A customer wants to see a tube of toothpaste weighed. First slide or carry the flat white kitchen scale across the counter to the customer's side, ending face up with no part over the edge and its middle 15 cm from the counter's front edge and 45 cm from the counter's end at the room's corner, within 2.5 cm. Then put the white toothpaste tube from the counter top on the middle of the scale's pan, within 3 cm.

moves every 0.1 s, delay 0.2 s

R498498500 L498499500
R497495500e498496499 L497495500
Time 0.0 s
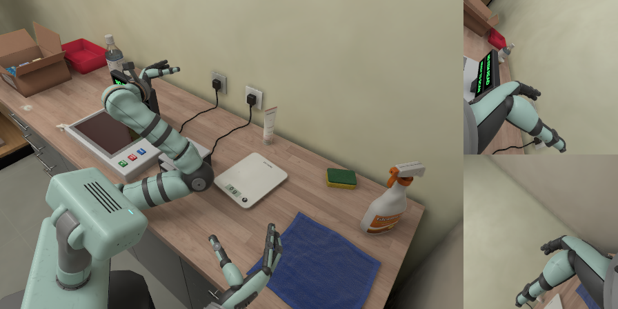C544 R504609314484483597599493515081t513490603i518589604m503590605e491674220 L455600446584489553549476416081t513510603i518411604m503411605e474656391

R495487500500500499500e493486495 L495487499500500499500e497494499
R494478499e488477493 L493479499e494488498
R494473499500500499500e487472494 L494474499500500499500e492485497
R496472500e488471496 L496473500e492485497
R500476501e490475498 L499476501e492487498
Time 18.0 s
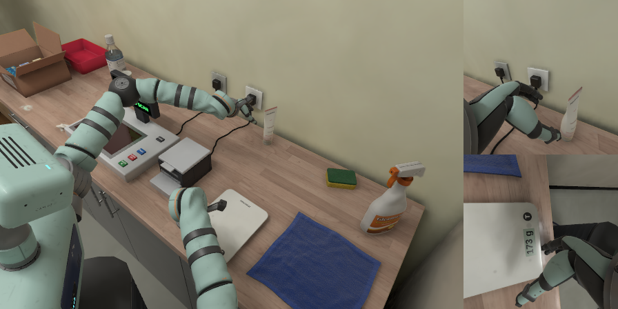C544 R474683364498569573487572432081t513490603i518589604m503590605e492642280 L518660469567574510514500401063t513498605i518423605m504423605e419617440

hold
hold
R498495498i500499500 L502500499t500495500i500506500m500505500
R498491496 L505501499
R498485492i499501500 L510503500i500506500m500505500
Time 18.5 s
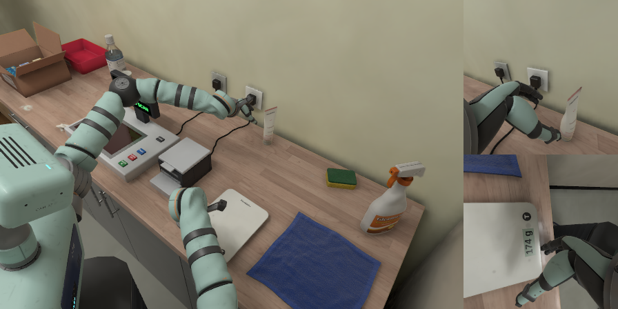C544 R474682364498569573487572432081t513490603i519588605m503590605e492642280 L519660469567574510514500401063t513498605i518423605m504423605e419617440

R498480487i499502499 L515506501t500496500i500506500m500505500
R501476480 L520508501t500496500i500505500m500505500
R505475473i500501500 L522509501t500496500i500505500m500505500
R509476467 L520508501t500496500i500505500m500505500
R512477464 L517506501t500496500i500505500m500505500
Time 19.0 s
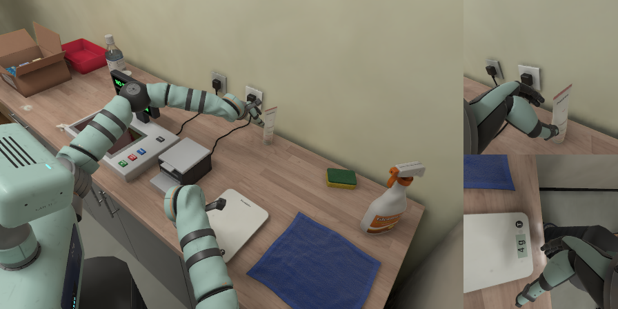C544 R474673358498568573487572432081t513489603i518588604m503590605e493637275 L527664470566574509514500401047t513491605i518433605m504431605e426619437

R513478462e500493463 L511504500t500496500i500505500m500505500
R513478462 L506501500t500496500i500505500m500505500
R513478462 L502499499t500496500i500505500m500505500
R513478462 Lt500496500i500505500m500505500
R512480465500500500500 Lt500495500i500505500m500505500
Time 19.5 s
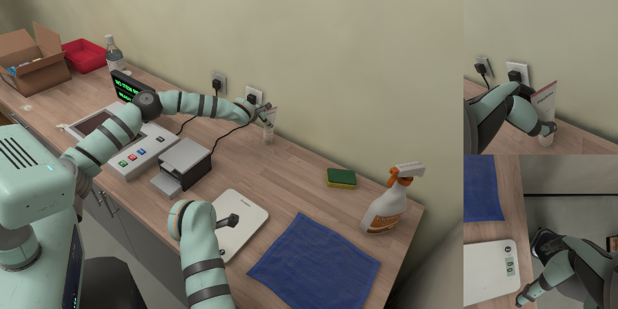C544 R481661338498568573487572432081t513489603i518589604m503590605e493632256 L535667471566574510514500401033t513486605i518440605m504439605e435624433

R510483471 L499498499t500495500i500505500m500505500
R507488479 Lt500495500i500505500m500505500
R504492487 Lt500495500i500505500m500505500
R501495494 Lt500495500i500505500m500505500
Lt500497500i500501500m500505500
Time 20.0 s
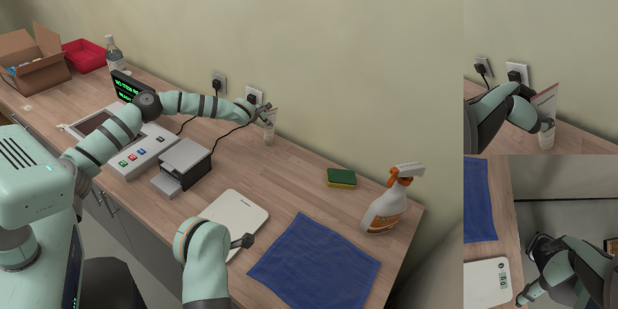C544 R487653323498568573487572432081t513489603i518589604m503590605e489626239 L535667471567574510514500401019t513479605i518448605m504447605e436624433

R499499499 Lt500500499m500505500
Lt500497499i500503499m500500499
Lt500492498i500506498m500501499
Lt501487497i500508497m500502498
Lt501485496i499509497m500504498
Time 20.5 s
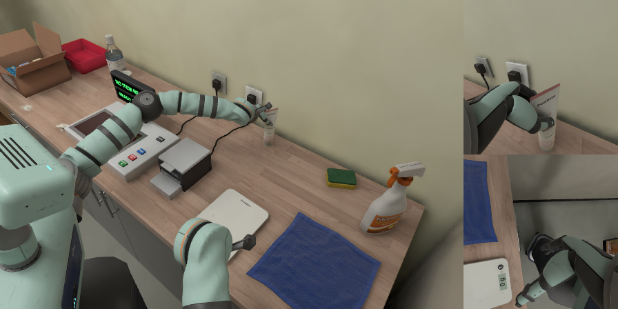C544 R487652322498568573487572432081t513489603i518589604m503590605e488626238 L535667471567574510514500401015t513478604i518450605m504451605e436624433

hold
Lt501487497
hold
hold
hold
R499498499
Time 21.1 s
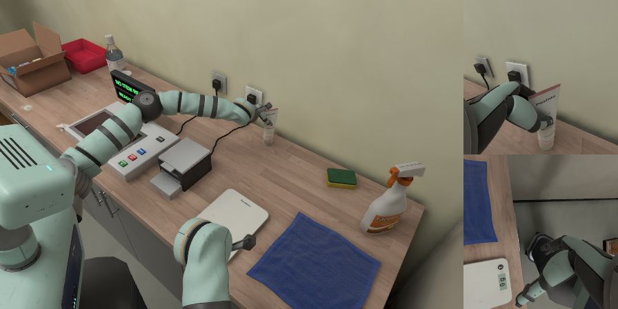C544 R487652322498568573487572432081t513489603i518589604m503590605e488626238 L535667471567574510514500401013t512476604i517450605m504451605e436624433

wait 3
L499495499
L499490499
L498482498
R498498498 L497476496
L494475491500503500500e495488499
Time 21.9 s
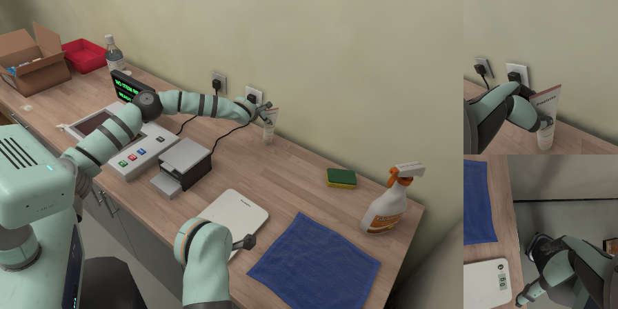C544 R487652322498568573487572432081t513489603i518589604m503590605e488625238 L535666472567574510514500401013t512476605i517450605m504451605e435624432

L492477484500506500500
L488483474500509500500
L485491465500512500500
L483496459500515500500
L482499456500517500500
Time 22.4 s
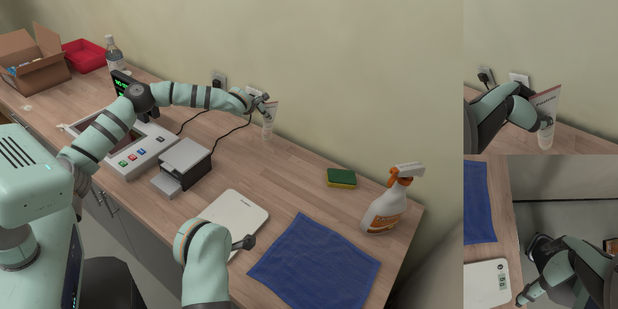C544 R487652322498568573487572432081t513489603i518589604m503590605e488625238 L532655465567574504506500400013t512476605i517450605m504450605e429617434

L481500455500517500500
L481499455500517501500t503487496
L482499454499517501500e483497505
L482500454499517500500e487497503
L482500454500517500500
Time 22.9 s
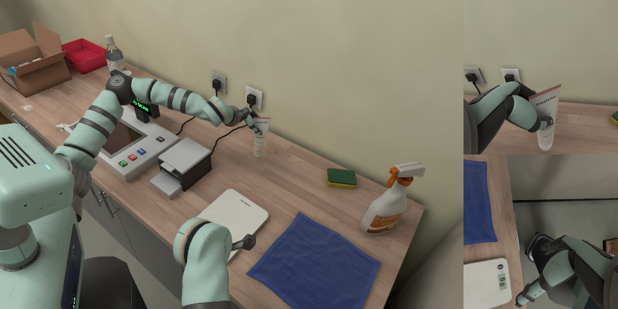C544 R487652322498568573487572432081t513489603i518589604m503590605e488625238 L523655441566574485477501403013t512476604i517450605m504450605e416615440

L482500454500517500500
L481500455499517501500
L481500455499517501500
L482499454499517500500
L483500454500517500500
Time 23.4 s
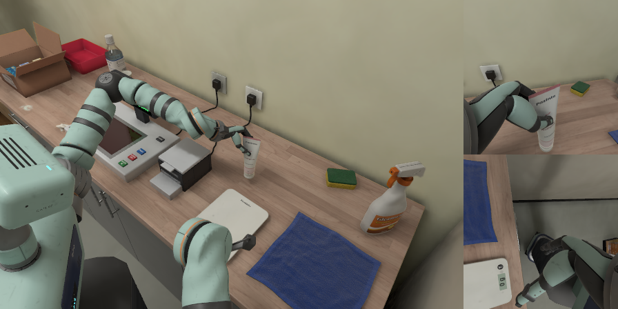C544 R487652322498568573487572432081t513489603i518589604m503590605e488625238 L513656416558574466448501414012t513475604i517450605m504450605e408614442

L482500454500518500500e502496497
L482500455499517501500
L484500459499515501500
L486500464500513500500
L490499474500510500500
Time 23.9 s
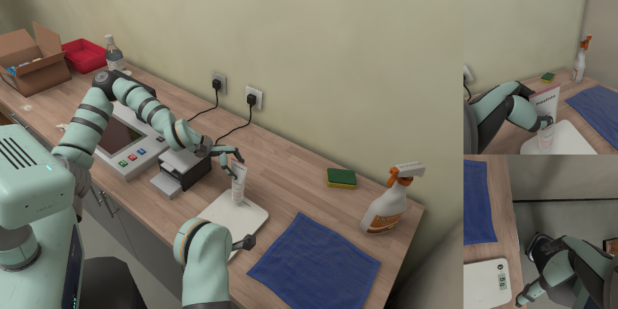C544 R487652322498568573487572432081t513489603i518589604m503590605e488625238 L502657389543574448423500437012t513475604i517450605m504450605e407613442

L494499484500506500500
L496499492500503500500
hold
hold
hold
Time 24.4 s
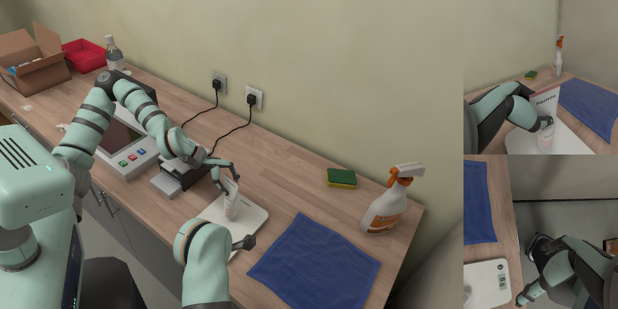C544 R487652322498568573487572432081t513489603i518589604m503590605e488625238 L499658379536574443415500447012t513475604i517450605m504450605e409613441

hold
hold
L499498500
hold
hold
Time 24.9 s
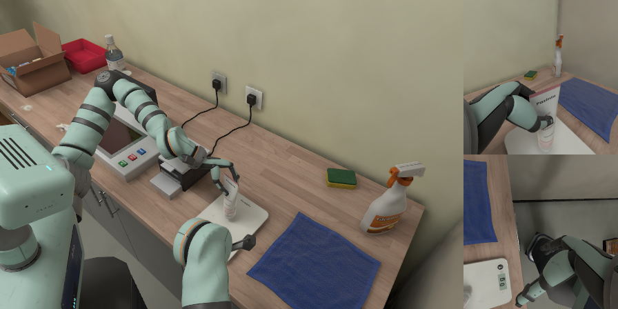C544 R487652322498568573487572432081t513489603i518589604m503590605e488625238 L499657379536574443415500447012t513475604i517450605m504450605e409613441

hold
L500500499
L500501500
L499504500
L499506500
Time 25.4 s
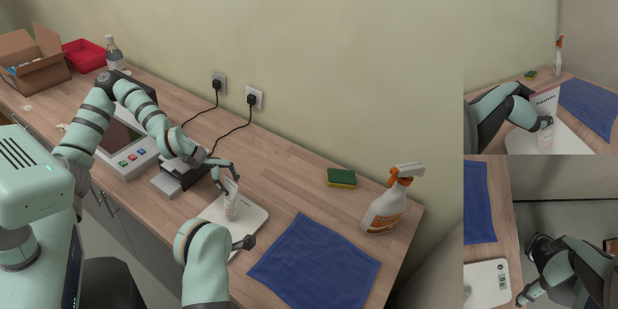C544 R487652322498568573487572432081t513489603i518589604m503590605e488625238 L499658379536574443415500447012t513475604i517450605m504450605e409613441

L500507499
L500507499
L500504500
L499502500
hold
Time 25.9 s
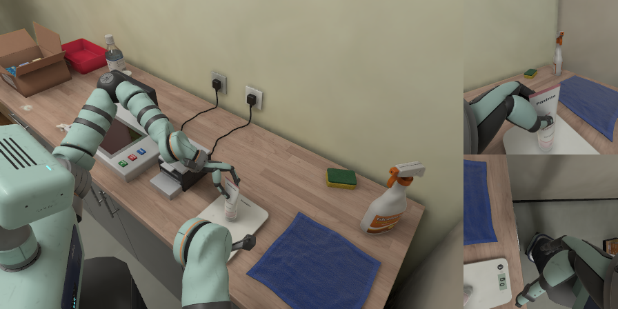C544 R487652322498568573487572432081t513489603i518589604m503590605e488625238 L499662380536574443415500447012t513475604i517450605m504450605e410614442

Lt501488497i500510497
hold
hold
Lt501494498i500504498m500502499
L499499500t500499500i500499500m500499500
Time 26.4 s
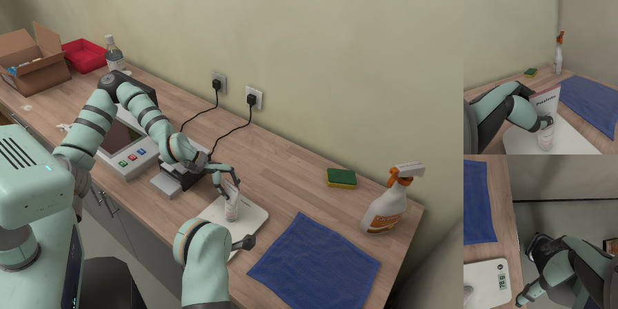C544 R487652322498568573487572432081t513489603i518589604m503590605e488625238 L499663380536574443415500447013t512476605i518451606m504451605e410615442

Lt500501500
Lt500501500i499498500m500498500
Lt500502500i499498500m500498500
Lt501502500i500497500m500497500
L498497501t501508500i500490500m500491500
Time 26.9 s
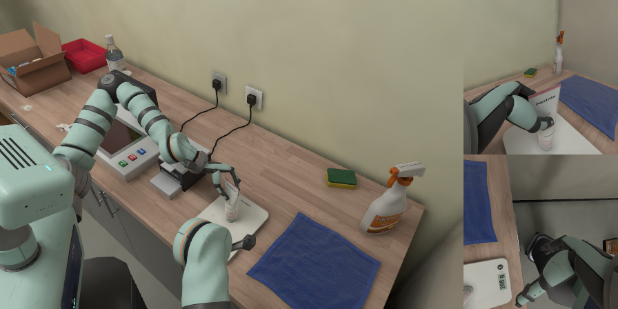C544 R487652322498568573487572432081t513489603i518589604m503590605e488625238 L499663380536574443415500447016t512477605i518449606m504449605e410615442

L496496504t500512500i500486500m500486500
L493494509t500516500i500483500m500483500
L490491513t500517500i500482500m500482500
L488488516t500518500i500482500m500482500
L487485518t500516499i500484499m500482500
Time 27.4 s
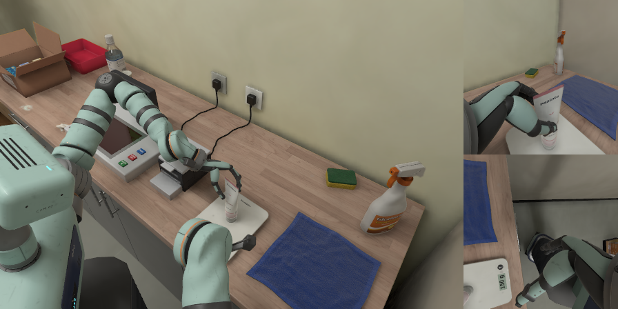C544 R487652322498568573487572432081t513489603i518589604m503590605e488625238 L498662382536574443415500447043t513489605i517434606m504434605e407615443

L486479519i500490498
L486474519
L488472517
L490474514
L493481510
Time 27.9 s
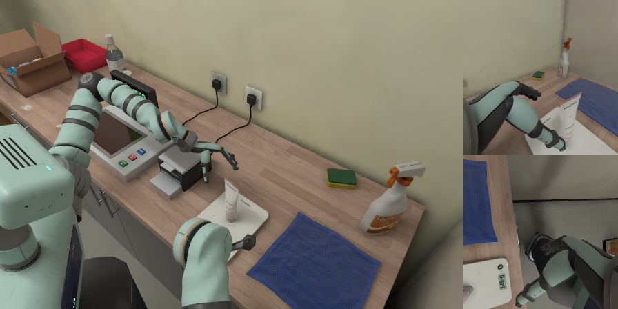C544 R487652322498568573487572432081t513489603i518589604m503590605e488625238 L491653393536574443415500447081t513510603i517412605m503411606e393616445

L495487505
L497493502
hold
hold
hold
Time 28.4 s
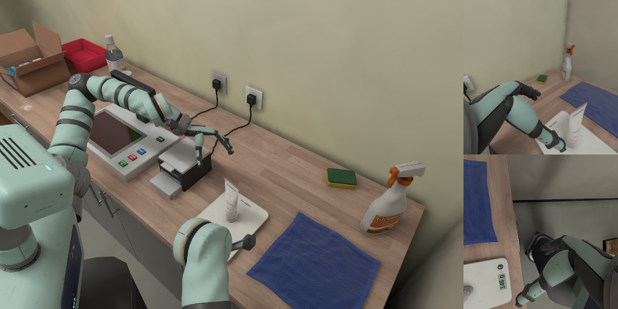C544 R487652322498568573487572432081t513489603i518589604m503590605e488625238 L488644398536574443415500447081t513510603i517411604m503411605e387617446

L499498499
hold
hold
hold
hold
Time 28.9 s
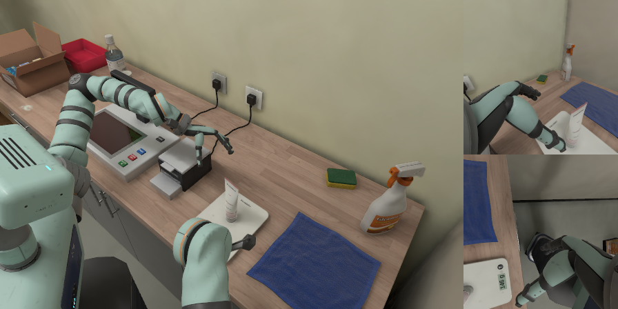C544 R487652322498568573487572432081t513489603i518589604m503590605e488625238 L488644398536574443415500447081t513510603i517411604m503411605e387617446

hold
hold
hold
hold
hold
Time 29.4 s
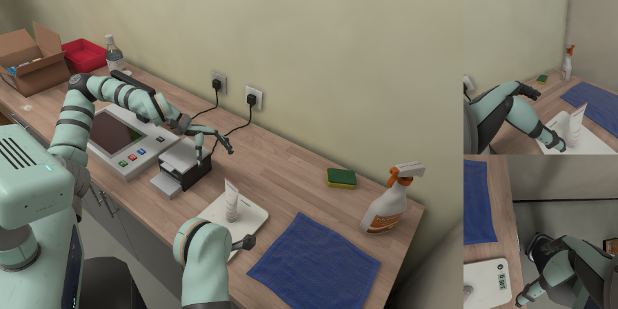C544 R487652322498568573487572432081t513489603i518589604m503590605e488625238 L488644398536574443415500447081t513510603i517411604m503411605e387617446

done
